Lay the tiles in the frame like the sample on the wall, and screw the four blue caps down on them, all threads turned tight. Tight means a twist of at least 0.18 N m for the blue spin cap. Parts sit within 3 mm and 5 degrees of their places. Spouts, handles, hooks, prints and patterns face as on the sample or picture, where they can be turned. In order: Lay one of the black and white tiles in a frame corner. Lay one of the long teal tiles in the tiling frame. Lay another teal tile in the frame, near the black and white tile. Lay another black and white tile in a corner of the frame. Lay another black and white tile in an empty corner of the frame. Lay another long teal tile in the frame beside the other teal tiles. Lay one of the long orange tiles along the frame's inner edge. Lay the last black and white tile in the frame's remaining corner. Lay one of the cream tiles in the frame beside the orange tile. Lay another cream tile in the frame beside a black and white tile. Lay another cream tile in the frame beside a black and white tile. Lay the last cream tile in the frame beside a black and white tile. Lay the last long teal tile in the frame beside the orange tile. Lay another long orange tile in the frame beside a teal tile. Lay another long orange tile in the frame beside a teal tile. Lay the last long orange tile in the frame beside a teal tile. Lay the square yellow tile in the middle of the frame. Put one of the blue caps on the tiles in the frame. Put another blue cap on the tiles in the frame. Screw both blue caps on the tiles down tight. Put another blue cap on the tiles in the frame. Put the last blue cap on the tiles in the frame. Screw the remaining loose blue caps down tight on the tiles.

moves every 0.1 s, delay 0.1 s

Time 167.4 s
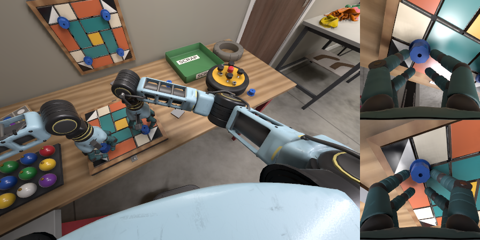C557 R459621320500600500402500480036t518474631i519526632m481518630r481481630e534580306 L425621293500600500564500577035t519525631i519474632m481482629r481519630e372555239 E486557

Ri500499500r500496501 Lm500496501r500504501
R500499499500494500500 L501499500500494500500
R497499498500473500500m500502500 L503499503500473500500m500498500
R494499496500450500500i500499500 L504499507500449500500
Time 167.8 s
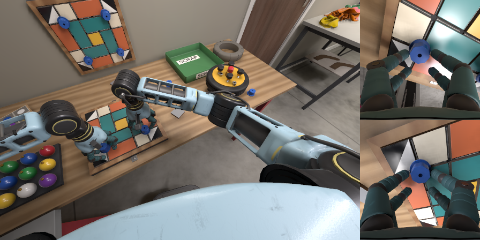C557 R460621320500600500402500479036t518474631i519526631m481524631r481476630e534580306 L425621293500600500563500577036t519526631i519474631m481476631r481524631e372555239 E486557

R492499493500432500500 L504499510500431500500e504500512
R492499490500424500500 L503500511500423500500
R494499489500421500500 L500499512500420500500
R496500488500420500500 L498499511500419500500
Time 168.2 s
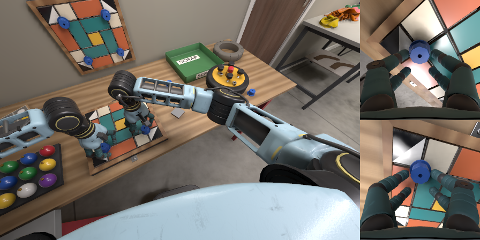C557 R457621318500600500432500427036t518474631i519526631m481526631r481475631e532577307 L426621295500600500506500600036t519526631i519474631m481475631r481525631e373555242 E486557

R499499487500419500500 L495499510499418500500
R501499487500419500500 L493499509499418500500e501501503
R505499487500419500500 L491500507500417500500
R507499488500419500500 L490500504500418501500
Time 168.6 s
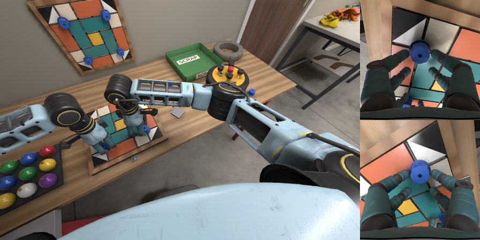C557 R456621314501600500512500401036t518474631i519526631m481526631r481475631e532573309 L425621299501600500427501568036t519526631i519474631m481474631r481525631e373556243 E486557

R510500489499419500500 L488499501500418501500
R511500491499420500500e510494505 L488499498500418500500
R513500494499420500500e511494505 L489499496500418500500
R514499497500419500500e512495505 L490499493500418500500
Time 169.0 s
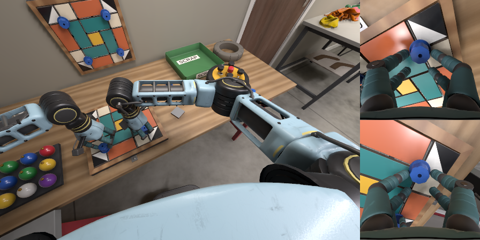C557 R458621311500600500584500446036t518474631i519526631m481526631r481475631e534570311 L421621300500600500401500486036t519526631i519474631m481474631r481525631e373556241 E486557

R514499500500419500500e513491506 L492499491500418500500
R513499502500419500500e513490506 L494500489499418500500
R512500504500419500500e511490505 L496500488499417500500
R511499507500419500500 L499499487499418500500
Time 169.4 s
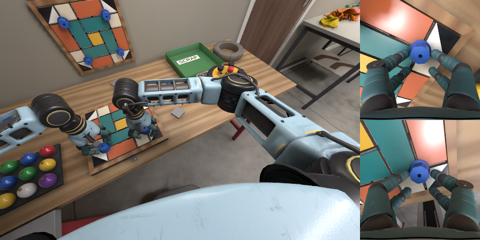C557 R462621311500600500595500530036t518474631i519526631m481526631r481475631e538567312 L418621298500600500448500414036t519526631i519474631m481474631r481525631e371556237 E486557

R509500509500419500500 L501499486500418501500
R507499511500420500500 L504499487500418501500e498497493
R504499512500420500500 L507499488500418501500
R502499512500419500500 L509499490500417500500
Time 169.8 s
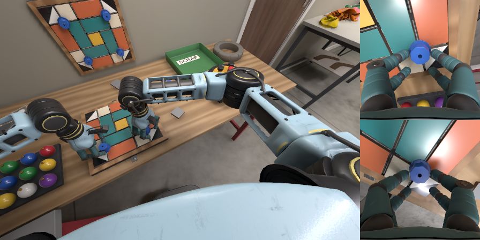C557 R465621313500600500538500592036t518474631i519526631m481526631r481475631e541564314 L417621294500600500534500406036t519526631i519474631m481474631r481525631e371556234 E486557

R499499512500419500500 L511499492500418500500
R496499511500419500500 L513500494500418500500
R494500509500419500500 L514500497500418500500
R493500507500423500500t500507500i500493500m500493500r500506500 L514500499500421500500t499493500i500507500m500507500r500495500
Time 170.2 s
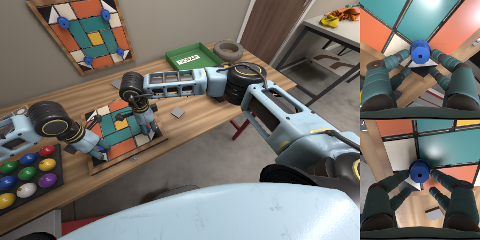C557 R464621317500600500454500589036t518474631i519526631m481526631r481475631e541561314 L420621291500600500594500467036t519526631i519474631m481474631r481525631e371556234 E486557

R494500505500438500500t500502500i500497500m500497500r500502500 L511499501500437500500t499490500i500510500m500510500
R495499503500456500500t500505499i500493499m500493499r500507499 L508499501500455500500t500495500i500505500m500506500e502500508
R498499501500475500500t500505500i500501500m500495500r500504500 L505499500500474500500t500499500i500499500m500504500r500495500
Lt500500499i500500499m500503500r500495500
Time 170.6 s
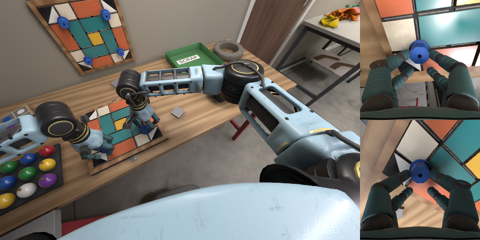C557 R462621319500600500407500536029t518478631i519522631m481522631r481478631e538560314 L424621291500600500592500539026t518520632i519478632m481482631r481521631e371558236 E486557

Rt500499500i500501500m500496501r500503501
Rt500501499i500497499m500499500r500501500 Lt500495499i500507498m500504499r500497499
Rt500504498i500491498m500495498r500505498 Lt500494499i500509498m500505498r500496498
Rt500506499i500492498
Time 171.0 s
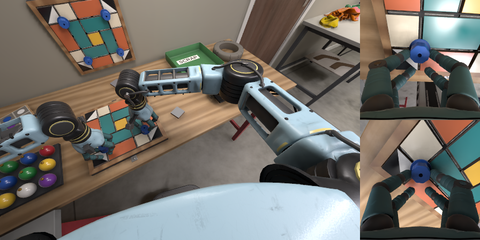C557 R462621320500600500403500526029t518479631i519524631m481517631r481482631e538559314 L424621291500600500587500549028t518521631i519477631m481484631r481516631e371557237 E486557

R502499499500505500500 L500499499500506500500
R505499497500526500500t500505499 L497499498500527500500
R508499495500550500500r500501500 L493499497500551500500
R510500493501568500500 L490500498501569500500
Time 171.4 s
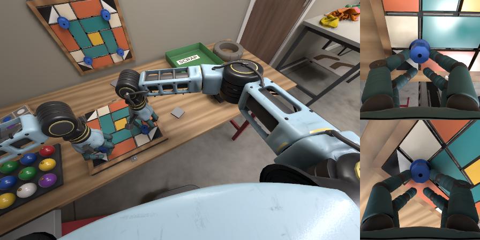C557 R462621319500600500406501533026t518480631i519522631m481513629r481486629e538560314 L424621291500600500591500542026t518520631i519478631m481488629r481514629e371557236 E486557

R509500491501576500500 L489500500501578500500
R508500489500579500500e507509500 L489500502501581500500
R506500488500581501500e505512499 L489500505500582500500
R503500487500581501500 L491500508500582500500
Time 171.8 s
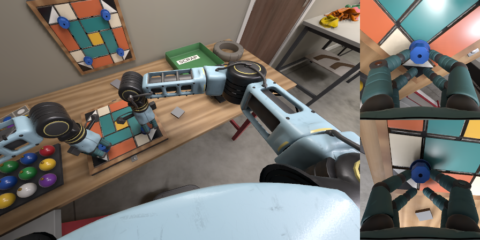C556 R465621317500600500464500593026t518480631i519522631m481513629r481487629e541562314 L420621291500600500590500456026t518520631i519478631m481488629r481513629e371557234 E486557

R500500487500581500500 L493499510500582500500
R497500488500581500500 L495499511500582500500e501497508
R495500489500581500500 L497500512501583500500e502497510
R493500490500581500500 L500500513501583500500e502496512
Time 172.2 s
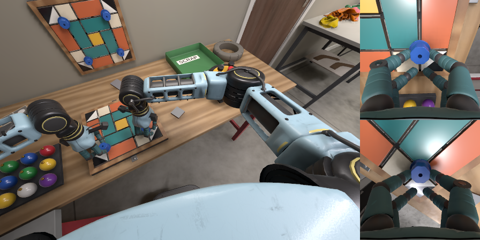C556 R464621313500600500539500592026t518480631i519522631m481513629r481487629e541565314 L417622294500600500534499406025t518520631i519479631m481488629r481513629e371557235 E486557

R491500492500581500500 L504500513501583500500
R490500495500581500500 L507499512501582500500
R489500497500581500500 L509499510501582500500
R489500500500582500500 L511500508501582500500
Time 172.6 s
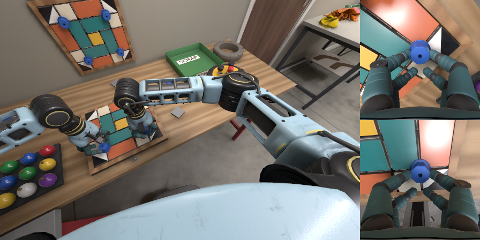C556 R462621311500600500596500529026t518480631i519522631m481513629r481487629e538567313 L418621298500600500448500415025t519521631i519479631m481488629r481513629e372556238 E486557

R490500503500581500500 L513500506501582500500
R491500505500581500500 L514500503501583500500e503499511
R492499508501581500500 L514499500500582500500e503496511
R494500509501581500500 L514499497500582500500
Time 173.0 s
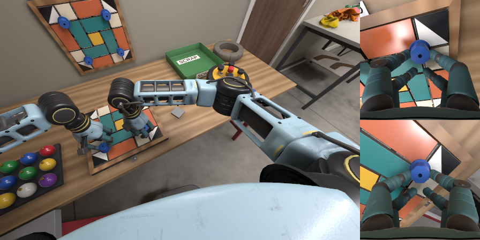C556 R458621311500600500584500445026t518480631i519521631m481513629r481487629e535570311 L421622300501600500401501487025t519521631i519479631m481488629r481513629e373556242 E486557

R496500511500581500500 L514499494500582500500
R499500511500581500500e495512493 L512500492501582500500
R502499512500581500500 L510500490501583500500
R505500511500581500500 L508500488501583500500
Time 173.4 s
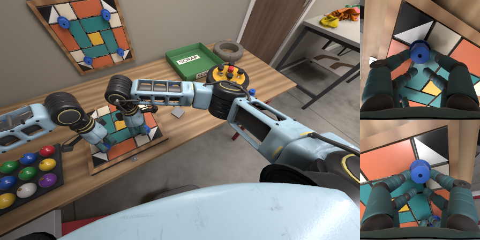C557 R456621315500600500512500401026t518480631i519522631m481513629r481487629e532573309 L425622299500600500427500569025t519520631i519479631m481488629r481513629e373555244 E486557

R507500510500581500500 L505500487500582500500
R509500509500581500500 L502499486500582500500
R510499507501577500500t500504499i500496499 L500499487500578500500t500496499i500505499
R509499505501562500500t500501500i500499500 L499499490500563500500t500499500i500501500e497497492
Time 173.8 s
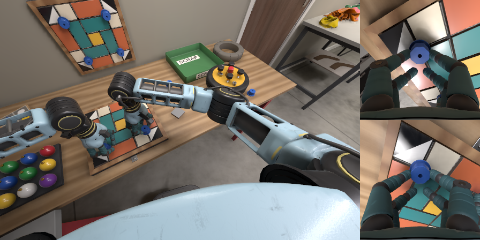C557 R457622318500600499431500428026t518480631i519522631m481513629r481487629e533577307 L426622295500600500508500600025t519520631i519479631m481488629r481513629e373555242 E486557

R507499503500544500500t500499500i500501500m500501500r500499500 L498500493500545500500t500501500i500499500m500499500r500501500e499496496
R505500501500526500500t500496500i500503500m500504500r500496500 L499500495500526500500t500504500i500497500m500496500r500504500
Rt500495500i500505500m500506500r500494500 Lt500506500i500495500m500492501r500507501
Lt500506499i500494499m500490501r500509501
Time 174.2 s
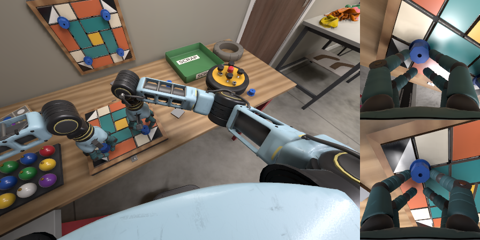C557 R459622320500600500403500476029t518478631i519524631m481514629r481486629e534580307 L425622293500600500561500579029t519522632i519477632m481487629r481514629e372554240 E486557

Ri500502500m500506501r500494501 Lt500502500i500498500m500491502r500508502
Ri500499500m500506501r500494501 Lm500493501r500506501
Rm500506502r500494502 Lt500499500i500502500m500495501r500504501
R500499499500494500500 L502499501500495500500
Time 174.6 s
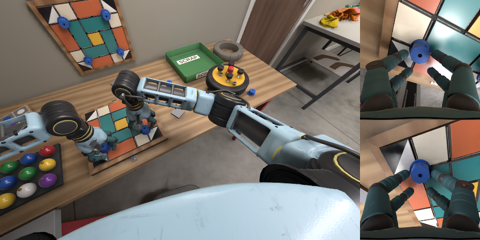C557 R460622320500600500402500481036t518475631i519527631m481520630r481479630e534580307 L425622292500600500565500576037t519526631i519473631m481478631r481523631e372554239 E486557

R497499498500474500500m500503501r500497501 L503499503500475500500
R494499496500451500500 L504499507500453500500
R492499493500434500500 L504499509500437500500r500501500
R493499491500426500500m500501500 L503499510500429501500
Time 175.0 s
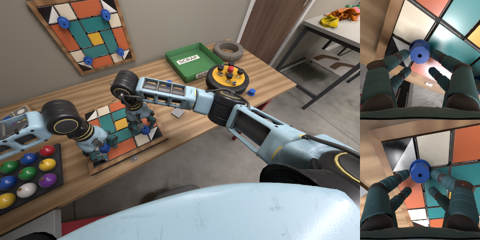C557 R458622319500600500408500460035t518475631i519525631m481524631r481475631e533578307 L426622293500600500548500588036t519526631i519474631m481475631r481525631e372554240 E486557

R494499489500423501500 L501499511500426501500e503501510
R496499488500421501500 L499499511500425500500e503501508
R499499487500421500500 L497499510500425500500e502499506
R501499487500421500500 L495500509500425500500
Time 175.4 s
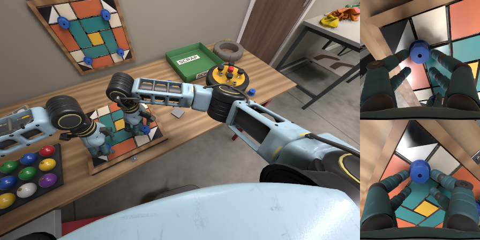C557 R456622317500600500466500406035t518474631i519525631m481525631r481475631e532574308 L426622297500600500472500596035t519526631i519474631m481475631r481525631e373555243 E486557

R504500487500421500500 L493500507500425500500
R506499488500421500500 L491499505500425500500
R509500490500421500500e508495504 L490499503500425500500
R511499491500421500500 L489499501500425500500
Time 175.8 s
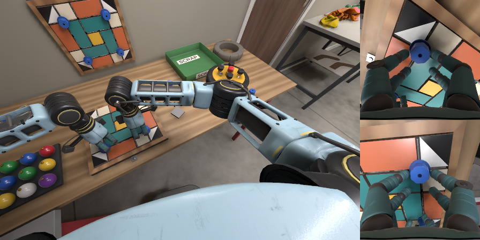C557 R456621313500600500549500413035t518474631i519525631m481525631r481475631e533571310 L424622300500600500411500546035t519526631i519474631m481475631r481526631e373555243 E486557

R512499493500421500500 L489500499500425500500
R513500496500422500500 L490500496500425500500
R514500499500422500500 L491499494500425500500
R514499501500422500500 L492499492499425500500e497497490
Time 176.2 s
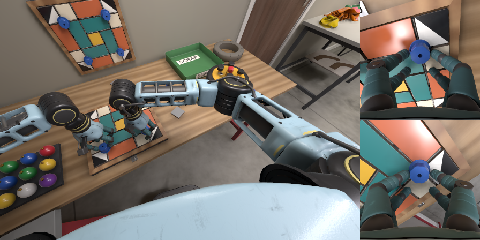C557 R459622310500600500598500480035t518474631i519525631m481525631r481475631e536569311 L420622300500600500406501467035t519526631i519474631m481475631r481526631e372556241 E486557

R513499503500421500500 L493499490499425500500
R511499506500421500500 L495499489499425500500
R510500508500421499500 L498499488500424501500
R508499509500425500500t500505500i500493500m500495500r500505500 L500499488500428501500t500493500i500507500m500507500r500493500
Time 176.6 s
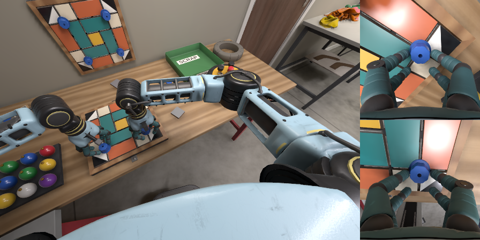C557 R463622311500600500580500560035t518474631i519525631m481525631r481475631e540566313 L417622297500600500459500409035t519526631i519474631m481475631r481526631e371556237 E486557

R506500508500439500500i500490500 L501500490500441501500t500498500i500503500m500503500r500497500
R504499506500457500500t500505500i500495500r500505500 L502499493500458500500t500495499i500507499m500507499r500493499
R502499503500475500500i500501500m500495500r500505500 L502500495500476500500t500500499i500505500m500505500r500495500
Rt500501499i500501499m500495500r500505500 Li500505500
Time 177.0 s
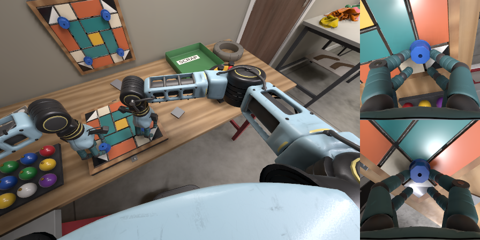C557 R465622314500600500522500598027t518478632i519521632m481521631r481479631e542563314 L417622294500600500526500403029t519523631i519478631m481479631r481522631e371556234 E486557

Lt500501500i500499500m500504500r500496500
Rt500504499i500493498m500497499r500503499 L501499499t500498500i500504499m500501500r500499500
Rt500506499i500490498m500496498r500504498 Lt500496499i500508497m500504498r500496498
hold
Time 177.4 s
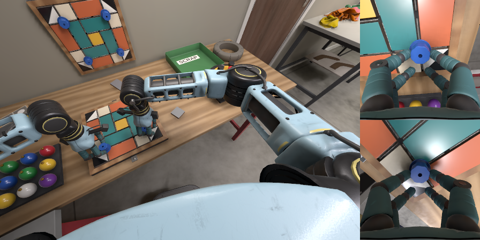C557 R465622314500600500511500599027t518479631i519522631m481516631r481484631e542563314 L417622294500600500535500406028t519522631i519479631m481484631r481517631e371557234 E486557

R501500499500505500500 L501499500500505500500t500496500m500504499r500496499
R500500495500525500500 L501499503500523500500t500496499
R499500492500547500500 L500499506500544500500
R496500490500564500500e495511497 L501499509500560500500e503498510
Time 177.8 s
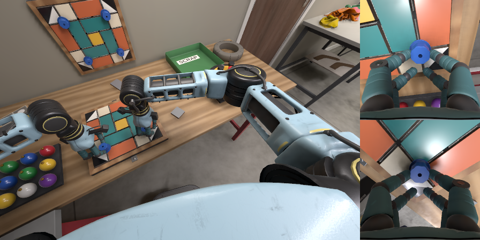C557 R465622314500600500531500595026t518479631i519521631m481514629r481487629e541563314 L417622295500600500517500401026t519521631i519479631m481487629r481513629e371557235 E486557

R494500490500573500500 L502499510500568500500e502498511
R492500491500576500500 L505499510500571500500e502498512
R491500492500577500500 L506499510500571500500e502499512
R490500495501577500500 L508499508501572500500e503499512
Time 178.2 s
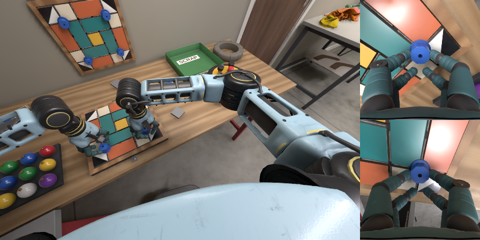C557 R463622311500600500585500553026t518479631i519521631m481514629r481487629e540566313 L417622298500600500454500411026t519521630i519480631m481488629r481513629e371556237 E486557

R490500497500577500500 L509500507501572500500
R489499500501577500500 L510499505500572500500
R490500503500577500500 L512500504500572500500
R491500505500577500500 L513499501500571500500
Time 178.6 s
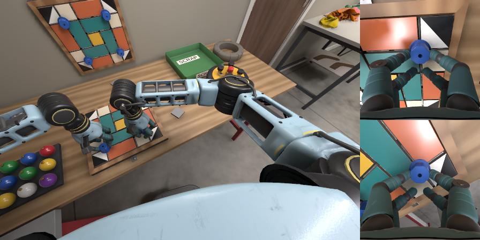C556 R459622311500600500596500473026t518479631i519521631m481514629r481487629e536569312 L420622300500600500405500469026t519521630i519479631m481488629r481513629e372556241 E486557

R492499507501577500500 L513499498500571500500
R493499507500577501500 L512499495500572500500e501498505
R495499508501573500500 L511499494500569500500e501497505
R497499508500560500500 L508499495500556500500e501497504
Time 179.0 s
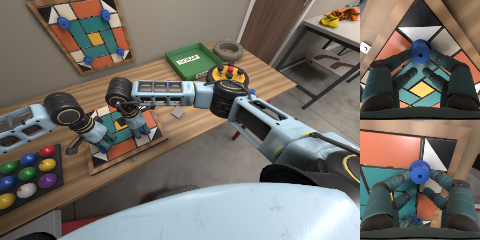C557 R456622313500600500546500411026t518479631i519521631m481514629r481487629e533571310 L424622299500600500410500544026t519522630i519480631m481488629r481513629e373556243 E486557

R500500506500543500500 L506500496500540500500e501498503
R501500504500525500500 L504500497500524500500
hold
Ri500493498m500501500
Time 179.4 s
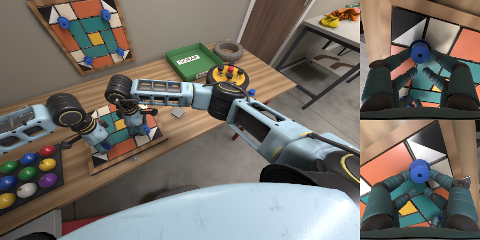C557 R456622315500600500501500400026t518479631i519521631m481514629r481487629e532573309 L425622299500600500437500578028t519522630i519478631m481488629r481513629e373555244 E486557

hold
hold
R501499499501501500500
R501499500500504500500t501512496i499482493m500490496r500510496 L501499499500503500500t500488496i500520493m500511495r500489495
R501499501500508500500t501521491i499469485m500477488r500523488 L502499499500508500500t500478492i500534484m500525486r500475486
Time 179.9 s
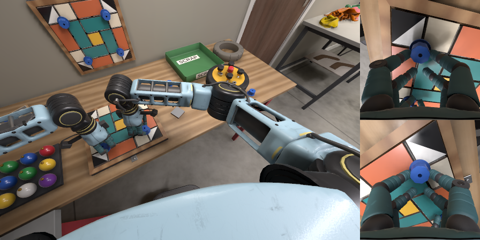C557 R455622315500600500499500400026t518479631i519521631m481514629r481487629e531573309 L425622298500600500439500579027t519522630i519478631m481488629r481513629e373555244 E486557

R502500502500516500500t501530485i500457473m500466478r500533478 L502499497500516500500t500470485i500545471m500534475r500466475
R502499503500524500500m500474482r500526482 L503499496501524500500m500528479r500472479
R503499504501531500500t500528486i500458474m500476484r500524483 L503499495501531500500i500545471
R503499505501536500500t500527487i500460476m500477485r500523485 L503499494500536500500t499472486i500544472m500527480r500473480
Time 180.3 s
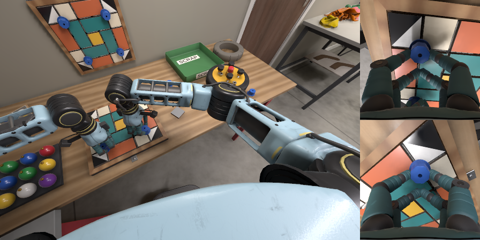C557 R456622316500600500485500401023t518481630i519520631m481505626r481495626e532573308 L426622298500600500450500587023t519519630i519480631m481495626r481505626e373555243 E486557

R504499505500539500500t500526488i500460477m500478486e500508497 L503499493500539500500t499473487i500543473m500526481r500474481
R504499505500540500500i500461477r500522486 L503499493500540500500
R505499505500539500500i500461478m500478486r500521486 L502499493500539500500i501542474m500526482r500474482
R504499504501535500500t501525489i500462479m500479487 L501499493500536500500
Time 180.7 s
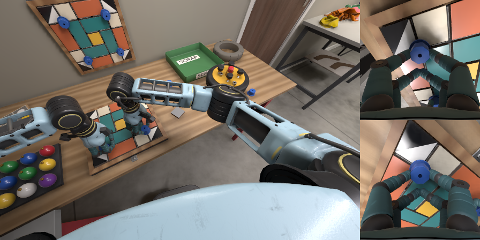C557 R456622317500600500448500415023t517481630i519520631m481506626r481496626e532575308 L426622296500600500487500599023t520519630i519480631m481495626r481505626e373555243 E486557

R504499502501525500500t502524489r500520487 L501499495500526500500
R503499501
R502499500500507500500i499463480m500480488r500519488
Lt499474488i501542475m500525483r500475483
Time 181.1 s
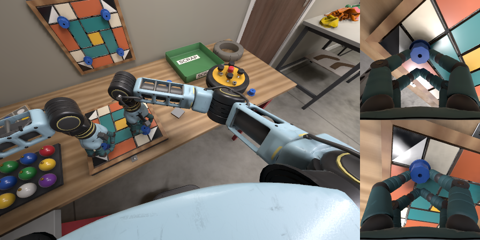C557 R457622319500600500425500433023t517481630i519520631m481506626r481495626e532577307 L426622295500600499517501599023t520519630i519480631m481495626r481505626e373555242 E486557

L502499499501502500500i501541475
Rt502523490i499463480 Li501541475
Ri499463480m500481488 Li501541475m500524483
Ri499463480 L501499499500502501500i501541475
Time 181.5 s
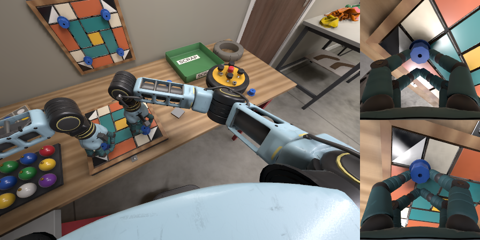C557 R457622319500600500424500434023t517481630i519520631m481506626r481495626e532577307 L426622295501600500519500598023t520519630i519480631m481495627r481505626e373555241 E486557

Ri499464480 L501499498500508501500i501541475r500476483
Ri499464480 L501499497500515500500i502541475
Ri499463480 L501499496500520500500i502541475
Ri499463480 L500499496500521500500i502541475e499496498
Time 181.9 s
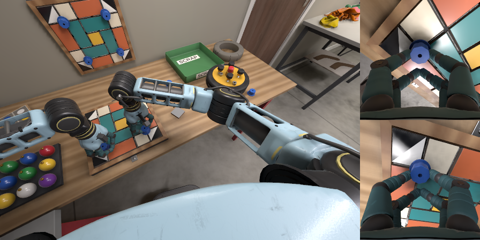C557 R457622319500600500424500434024t517481630i519520631m481506626r481495626e532577307 L426622294500600500524500597023t520519630i519480631m481495626r481505626e373555241 E486557

Ri498463480 L501499497500516500500i502541475
Ri498464480 L501499498t498474488i502541475
Ri498463480 L501499499501506500500i502541475
Ri498464480 Li502541475
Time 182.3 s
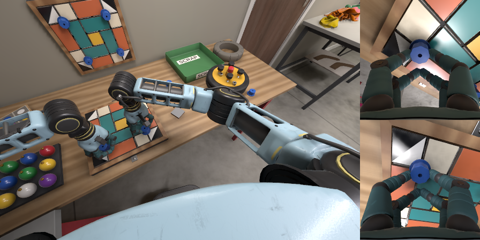C557 R457622319500600500424500434023t517481630i519520631m481506626r481495626e532577307 L426622293500600499540500592024t521520630i519480631m481495626r481505626e372555241 E486557

Ri498463480 Li502541475
Ri498463480 Li503541475
Rt501517494i498471487m500485492r500514492 Lt499480492i502533484m500519488r500481488
Rt500506499i499490497m500495498r500505498 Lt499493498i501512496m500507497r500493497
R502498499t500499500i500501500m500501500r500499500 L501498499t500501500i500499500m500499500r500501500
R502497500t500497500i500503500m500503500r500497500 L501497499t500503500i500497500m500497500r500503500
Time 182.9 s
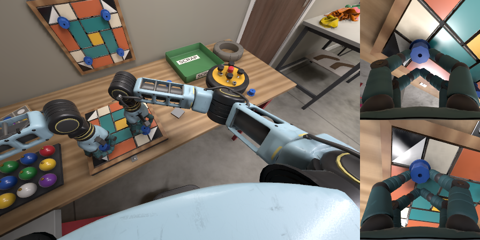C556 R457622319500600500424500435025t517480631i519521631m481506627r481495627e532577308 L426622294500600500542500591025t521520630i519479631m481495627r481506627e372555241 E486557

R501496500t501495500i500505500m500505500r500495500 L501496499t500505500i500495500m500495500r500505500
R501493499t501490500i500509500m500516503r500483503 L501494499t499510500i500492499m500483502r500516502
R501489499t501492500i500509499m500517503r500482503 L501489499500500500500t498509500i500492499m500482503r500518503
R501480499t501496500i500504499m500516503r500483503 L501479499500497500500t498503501i500496500m500483503r500516503
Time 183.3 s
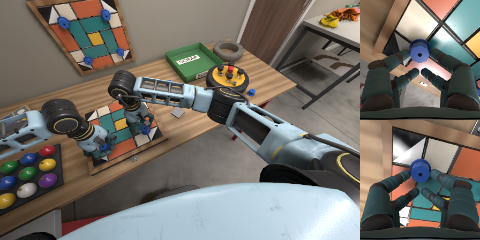C557 R457621319500600500424500436035t517475631i519526632m481512627r481489627e532577308 L426621293500600500543500590035t521526630i519474631m481489628r481511627e372554240 E486557

R501471499i500500499m500510502r500490502e499481507 L502471499500495500500r500510502
R501470499i500498500r500494501e499477508 L502470500500493501500i500501500m500494501r500506501
R502475499m500503501r500497501e500477508 L501475499499492501500
R502484499 L501484499
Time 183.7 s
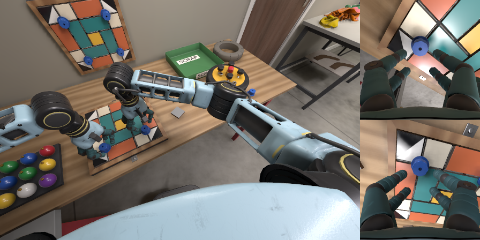C557 R457614319500600500423500436043t518471631i519530631m481527630r481473630e532572309 L426614293500600500539499592043t519529631i519470631m481473630r481527630e372552240 E486557

L501491499500496500500
Rm500501500r500499500
L501498500
hold
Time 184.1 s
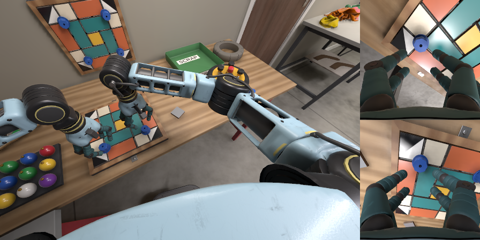C557 R457610319500600500423500436043t518471631i519529631m481528631r481472631e532568310 L426610293500600500534500594042t519529631i519471631m481472631r481528631e372551240 E486557

hold
B503499500
B511495500
B523490500
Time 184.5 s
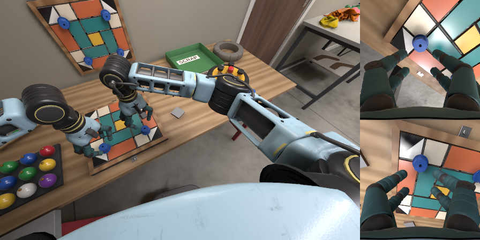C556 R457610319500600500423500436042t518471631i519529631m481529631r481471631e532569311 L426610294500600500534500594042t519529631i519471631m481472631r481528631e372551240 E486557

B534486500
R502501504 B543483499
B548480499
B550479500
